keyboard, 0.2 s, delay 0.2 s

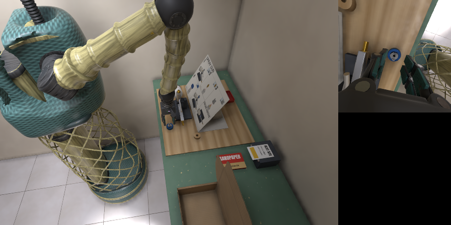R -55 933 724, -1 100 0, -99 -1 -14, 45. Base. Camera 1014, -5 76 64, 100 6 0

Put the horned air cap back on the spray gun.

> f12 x19
